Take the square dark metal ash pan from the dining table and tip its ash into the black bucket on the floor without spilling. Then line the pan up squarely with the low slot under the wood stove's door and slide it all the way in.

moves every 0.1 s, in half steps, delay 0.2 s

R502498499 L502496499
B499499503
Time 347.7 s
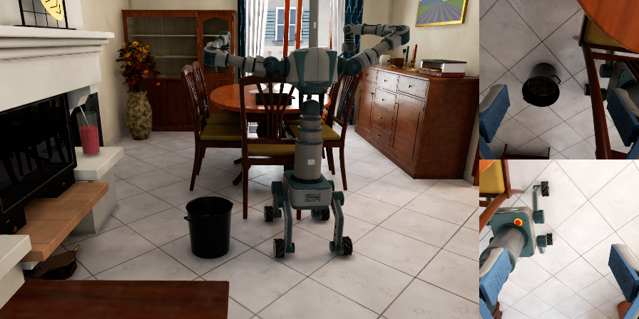C519 R676542856500600500600500505096e733496801 L478553862500600501600500506096e461524788

B498496510
B496492519
B494488529
B491484538
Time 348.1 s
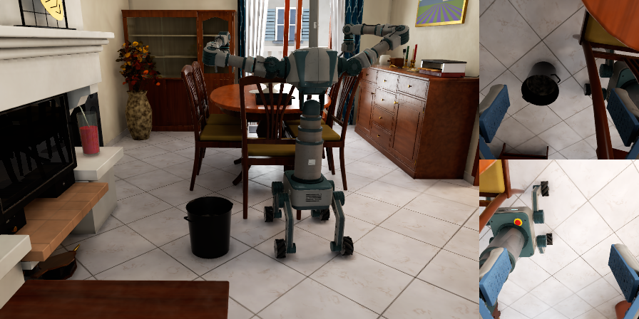C519 R674542857501600499600499507096e733496802 L477553859500600501600500508096e461524786

B490481547
B488478555
B487475561
B486472567
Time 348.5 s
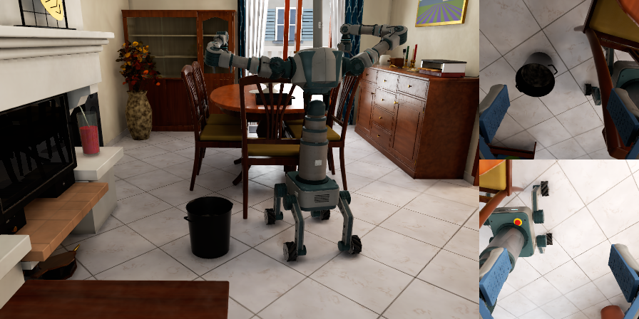C519 R671542862501600500598499520096e736496813 L475553839500600501598500520096e467524767

B486470572
B485469576
B484468579
B483467580
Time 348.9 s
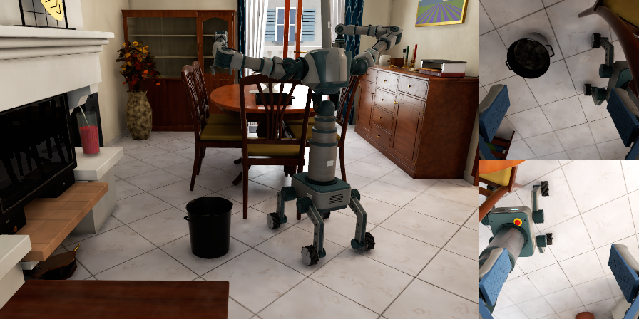C519 R663542869501600500592499540096e736496834 L476553806500600501592500540096e482524735

B484467580
B484467579
B485468577
B485470574
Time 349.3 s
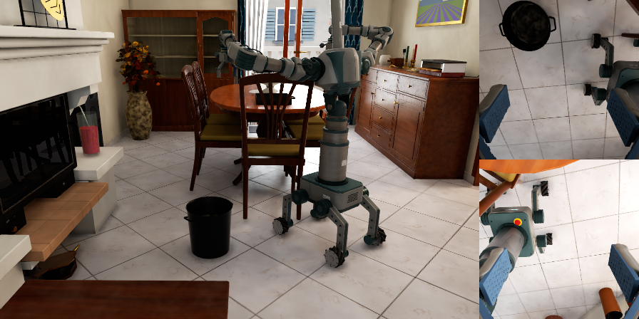C519 R652541874501600500580499561096e731496859 L485553768500600501579500561096e509524701

B486472569
B487474563
B488477556
B490481548
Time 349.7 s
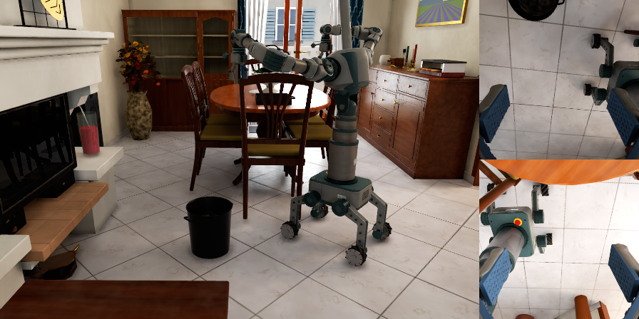C519 R641542877501600500564499576096e722496880 L502552738499600501564500577096e540524676

B492484540
B493487532
B495491522
B497495512
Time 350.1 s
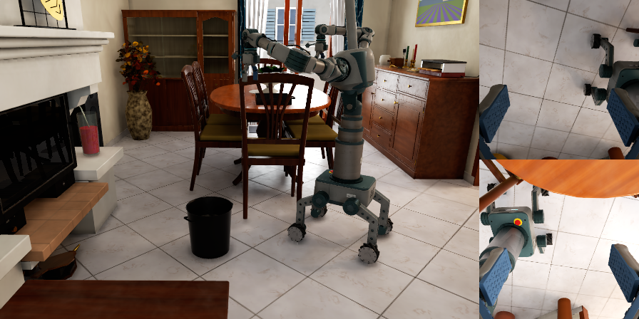C519 R634542878501600500553499585096e712496892 L515552721499600501553500585096e564524664

hold
hold
hold
hold
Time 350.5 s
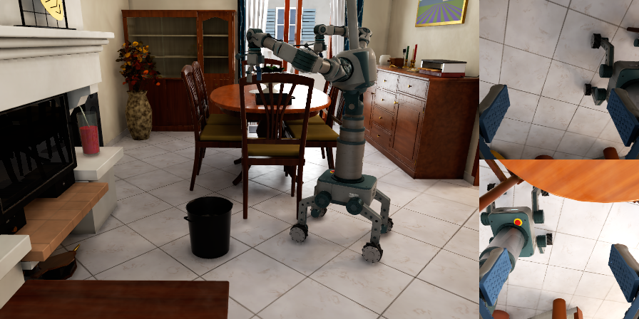C519 R633542878501600500550500586096e710496896 L519552717499600500550500587096e571524661

hold
hold
R496500509500504500460
R485504521500510500460
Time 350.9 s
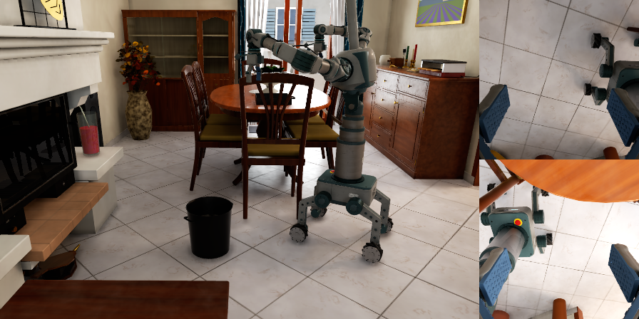C519 R633542878501600500550499586096e710496896 L519553717500600500550500587096e571524661

R468510540500518500460
R454516555500526500460
R448522564500532502460
R445528567501534502475
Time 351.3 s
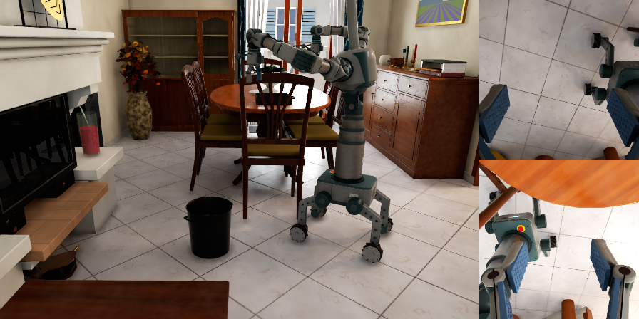C519 R627543884501600500559499581054e707494896 L519553717499600500550500587096e571524661

R445532565501536502500
R448536564501536502500
R451540560501536502500
R454544557501536502500
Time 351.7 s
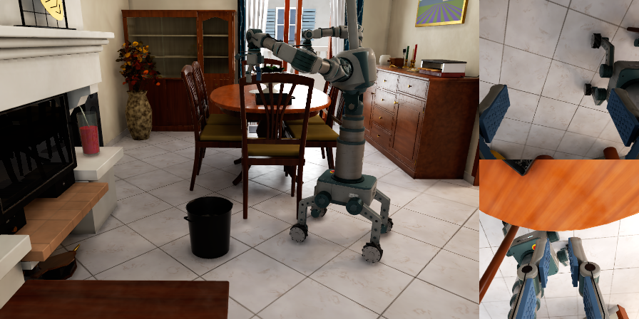C519 R615550898501600500578499563019e696491897 L519553717499600500550500587096e571524661

R457548551501536502500
R460550548500536502500
R465554545500534502500
R467558542501536502500
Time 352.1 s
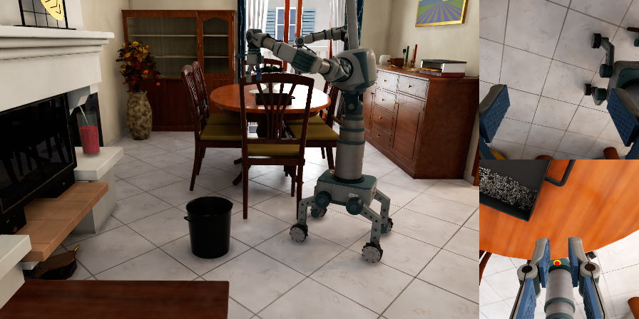C519 R605561910501600500592499540019e684492898 L519553717499600500550500587096e571524661

R470562538501536502500
R471562534501534502500
R479554528501528502500e463538516
R485544519500522502500e479544520
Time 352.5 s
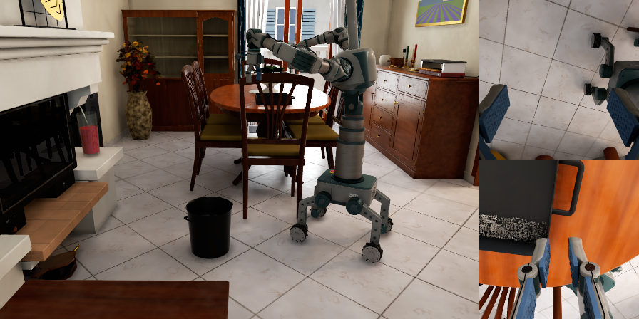C519 R598574919501600500599499515019e673495900 L519553717499600500550500587096e571524661

R493530513500516502500
R496518507501510502500
hold
hold
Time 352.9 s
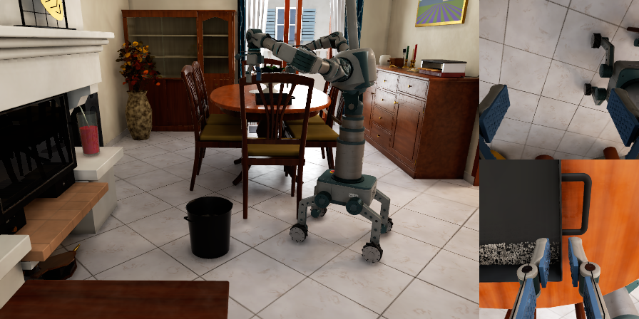C519 R595583923501600500600499500019e668502903 L519553717499600500550500587096e571525661

hold
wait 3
R504496499
hold
hold
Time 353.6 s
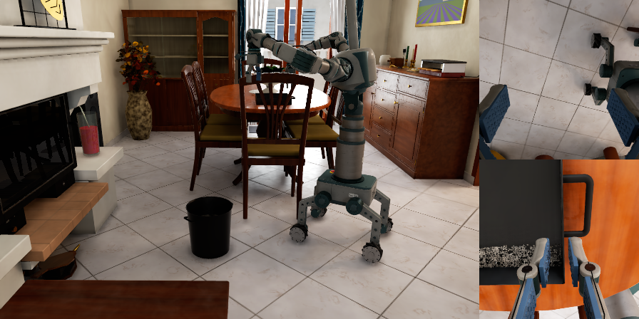C519 R594583923500600500600500499019e668503903 L519553717500600500550500587096e571524661

hold
R504508507
R509522514
R511542521
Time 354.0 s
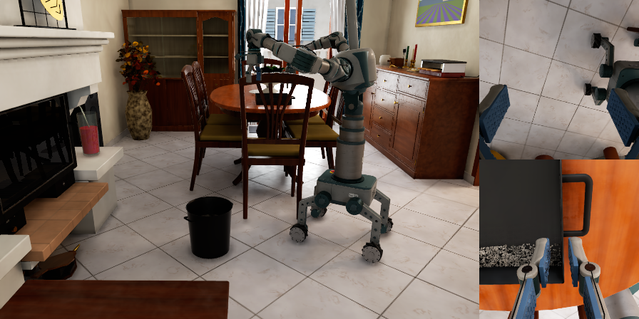C519 R594583923500600500600500499019e668503903 L519553717499600500550500587096e571524661

R510554525500502500500
R508556518
R502550507
R502542500
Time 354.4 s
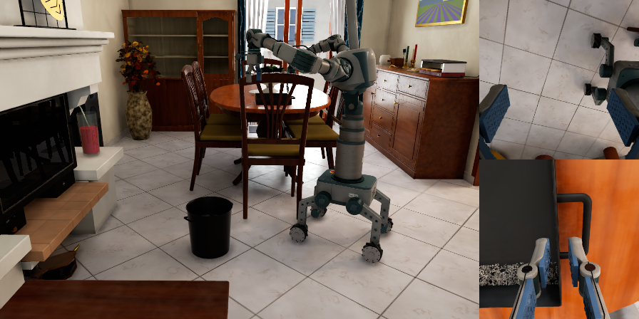C519 R596594928500600500600500498019e667507905 L519553717499600500550500587096e571524661

R502536499
R502534499
R502532500
R502524500
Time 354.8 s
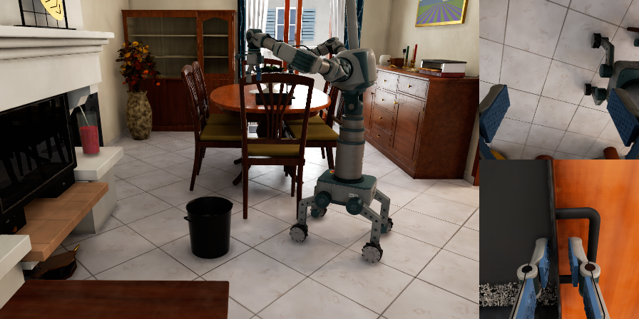C519 R596603928500600500600500498019e664511906 L519553717499600500550500587096e571524661

R502512499
R504504499
hold
hold
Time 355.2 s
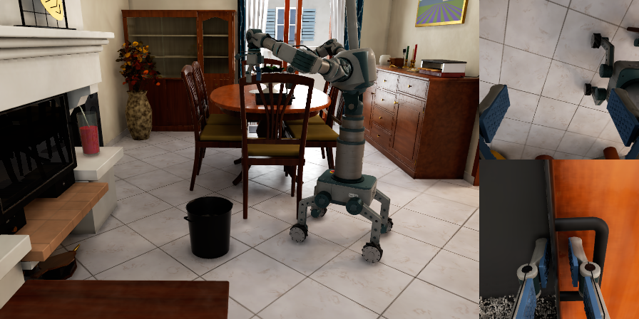C519 R596608928500600500600500498019e663514906 L519553717499600500550500587096e571524661

R502498500500500500481
hold
hold
hold
hold
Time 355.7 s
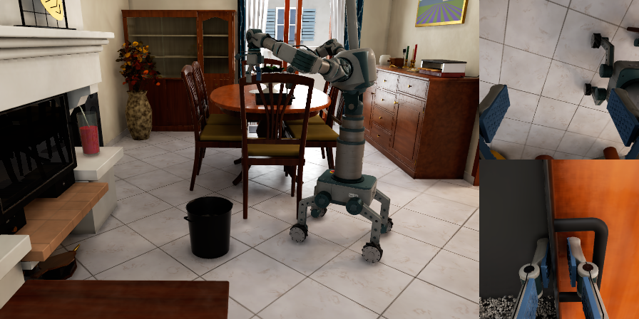C519 R596608928500600500600500498010e663514906 L519553717500600500550500587096e571524661

hold
hold
hold
R504488499
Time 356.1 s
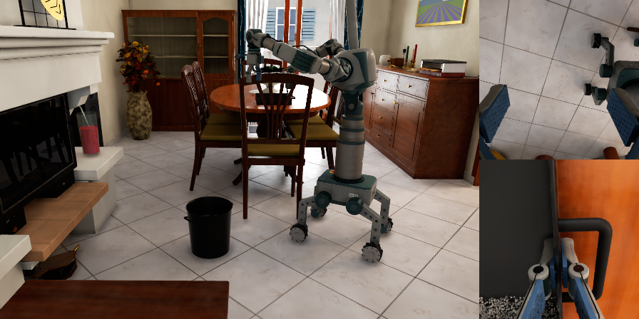C519 R596608928500600500600500498002e663514906 L519553717500600500550500587096e571524661

R504478499
R502456500
R500438500
R497414497
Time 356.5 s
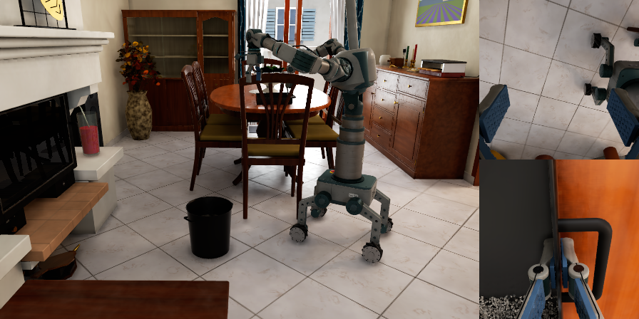C519 R597606928502600500600498498002e663513906 L519553717500600500550500587096e571525661

R499396494
R502390492500500508500
R503392488
R503392486
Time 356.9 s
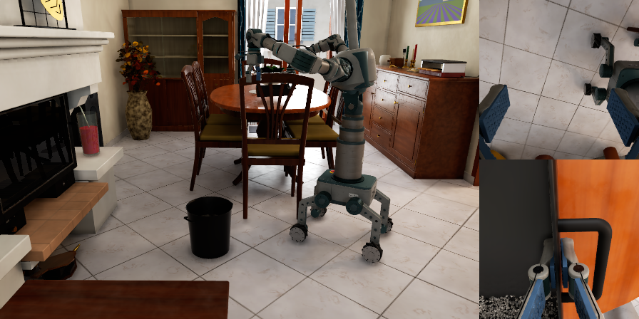C519 R597588928503600500600497498002e666506904 L519553717499600500550500587096e571525661

R502392482
R503394478500498508500
R505396472
R506398466500500508500
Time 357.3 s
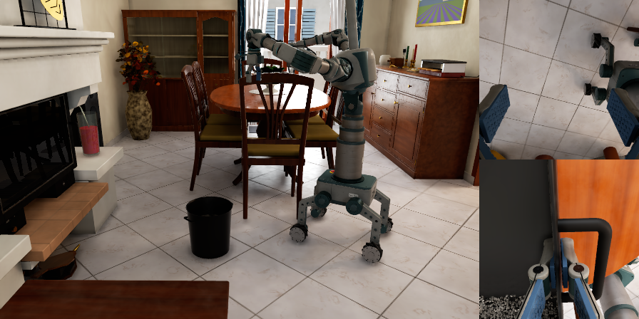C519 R597567924502600500600498498002e671498901 L519553717500600500550500587096e571525661

R507400461
R508406448500498508500e522478487
R510414439e526488494
R513428429e527486492
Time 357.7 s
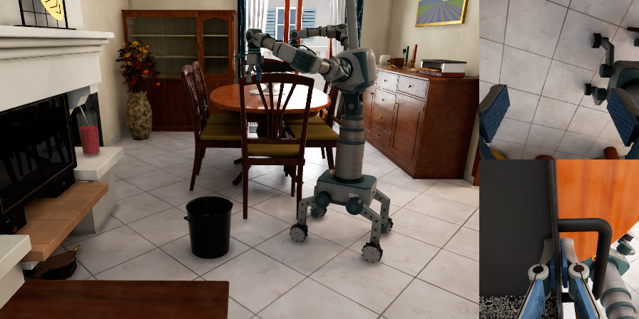C519 R598547917501600500600499499002e675490896 L519553717500600500550500587096e571525661

R514442423498500508500e526480486
R513460427e524482485
R510476439498498508500e519488490
R508486457
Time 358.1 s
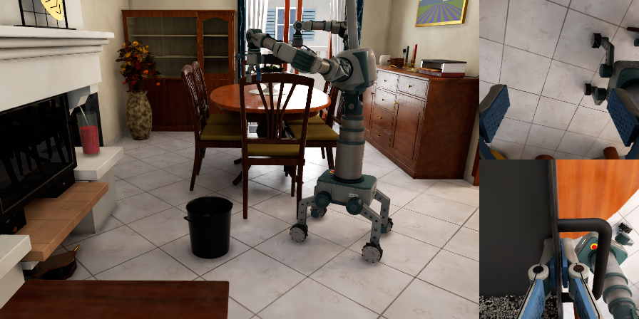C519 R601534902499600501600501499002e680486894 L519553717500600500550500587096e571524661

R506492475
R505494489
hold
R502492499500500508500
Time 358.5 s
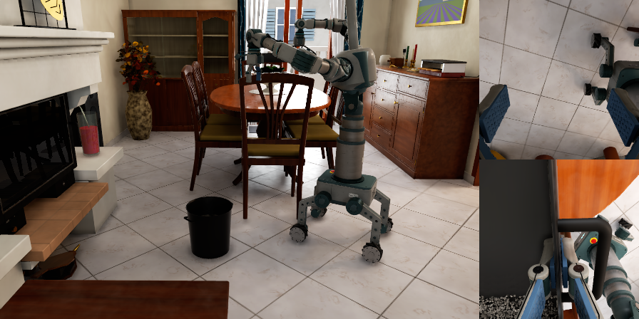C519 R602533894499600500600501500002e683483891 L519553717500600500550500587096e571524661

R502492499500500510500
R504492501500500510500
hold
B499501501
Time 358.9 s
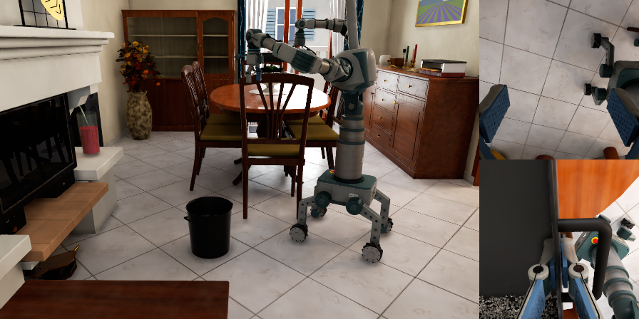C519 R602533893497600500600503500002e684483892 L519553717500600500550500587096e571524661

B492505510
B480511527
R505488489 B467518544
B458523555
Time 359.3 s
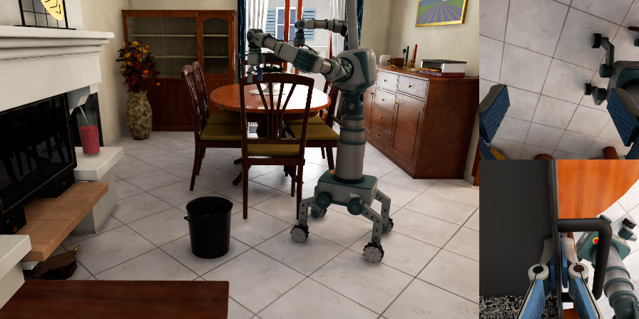C519 R600534892497600499600503502002e683484891 L521553713500600500548501588096e573524659

B454525560
B456523557
R500494502498500508500 B463518548
B476511533
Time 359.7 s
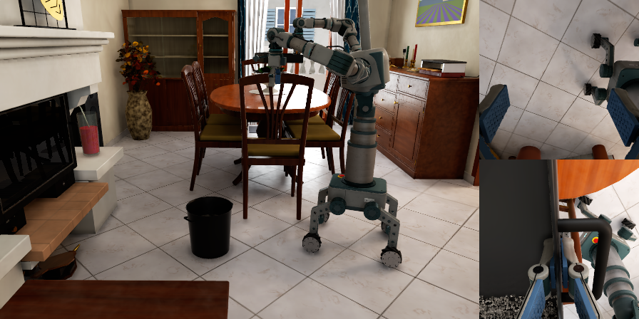C519 R593532859497600500598503519002e675483876 L544553670499600501533500594096e602525630

B490504516
R501502523497502505500 B502502508
R498502518 B511505513
B518513525
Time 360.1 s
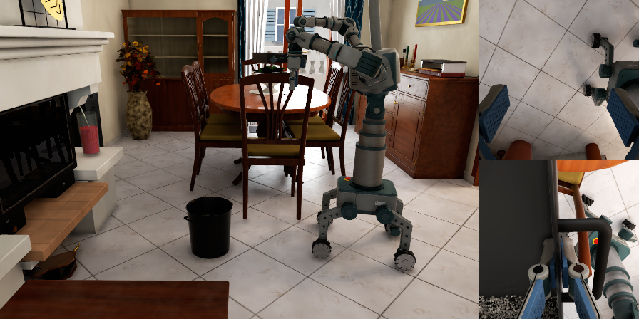C519 R591532844496600500596504527002e671484866 L559553651499600501525499597096e624524613

B524520536
B530526544
B536530553
B540533561
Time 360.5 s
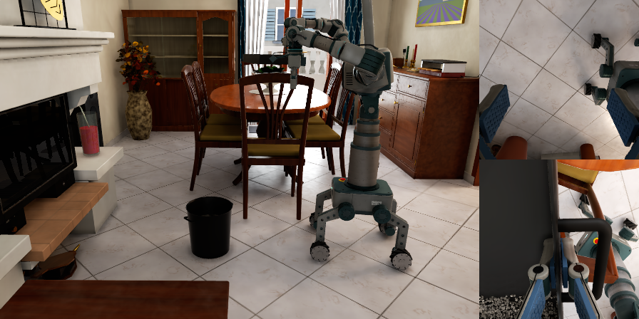C519 R573533835496600498594504534002e654483862 L558551641499600499516501599096e625524607

B543535567
B546537572
B549540577
B550541579
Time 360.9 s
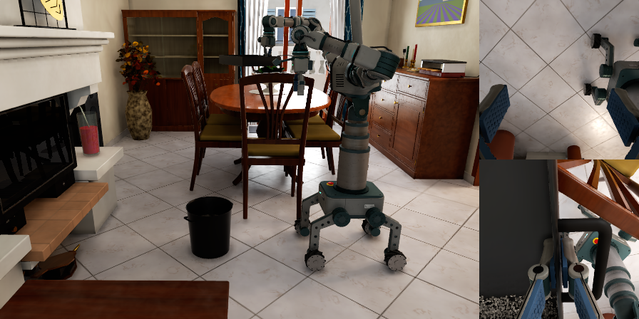C519 R537533799497600499585503552002e614483843 L559553605499600500497500600096e632525588

B551542579
B550542578
B549542577
B546539573
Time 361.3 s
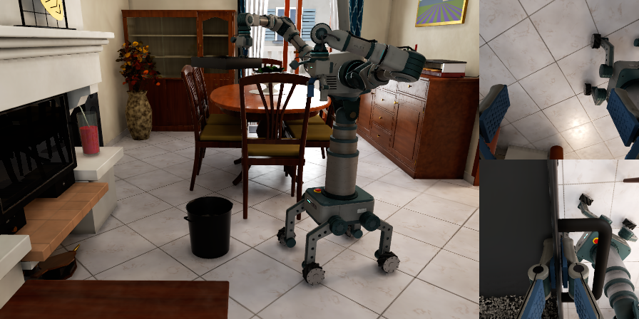C519 R502533750497600498571503571002e567483811 L569553566499600500474500596096e645525566

B543536568
R505492505495500505500 B539532562
B535528554
R502492507 B529523545
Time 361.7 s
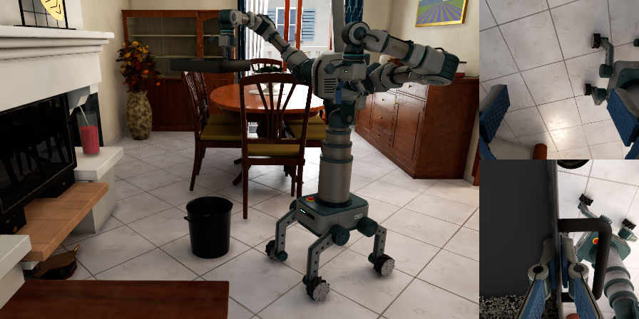C519 R483533697498600498554503584002e532483771 L588553532499600500454500589096e662525549

B523518536
B517513526
B510507515
hold
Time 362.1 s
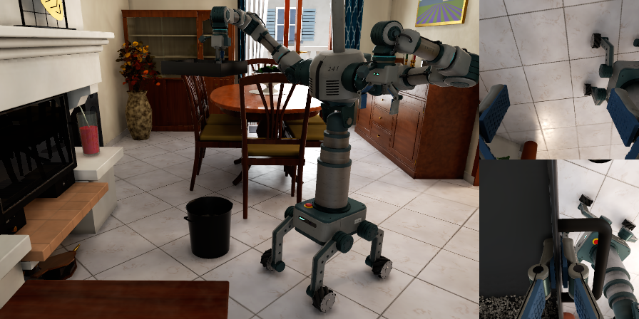C519 R477533665498600498542503591002e515484742 L603553515499600500443499582096e674525541

hold
hold
hold
hold
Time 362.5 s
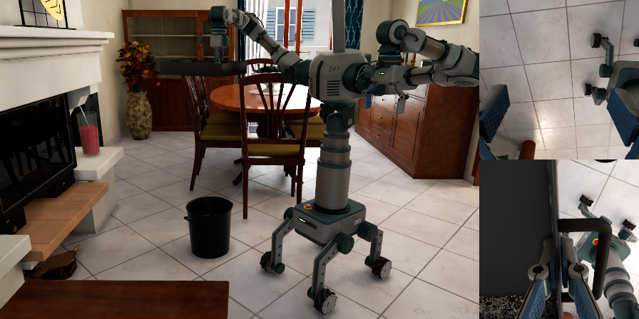C519 R477533662498600497541504591002e512484737 L604552514499600500441500581096e676524539

hold
hold
R504490501493500502500
R501492502
